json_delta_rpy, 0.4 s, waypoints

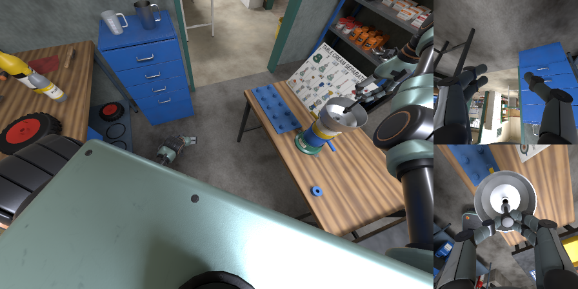R 694 -340 380, 0 -2 -100, 26 -97 2, 13, tips 0 -14 144, 12 15 146, -12 16 146. L 448 346 16, 58 15 -80, -26 97 0, 63, tips 0 41 146, 12 -39 147, -12 -39 147. Base. Camera 113 23 783, 42 17 -89, 37 -93 0

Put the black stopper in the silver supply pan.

{"right": {"position": {"x": -0.1, "y": 0.4, "z": -23.2}, "rotation": {"roll": 0.0, "pitch": -0.2, "yaw": 0.0}, "grip": 0.00, "thumb": {"thumb_x": 0.0, "thumb_y": 18.6, "thumb_z": -8.4}, "index": {"index_x": 0.0, "index_y": -14.1, "index_z": -5.3}, "middle": {"middle_x": 0.0, "middle_y": -17.0, "middle_z": -7.0}}, "left": {"position": {"x": -0.6, "y": 0.6, "z": 0.1}, "thumb": {"thumb_x": 0.0, "thumb_y": 0.2, "thumb_z": 0.0}, "index": {"index_x": 0.0, "index_y": -0.3, "index_z": 0.0}, "middle": {"middle_x": 0.0, "middle_y": -0.3, "middle_z": 0.0}}, "base": {"forward": 0.5, "left": -0.7, "turn_left": 0.0}}
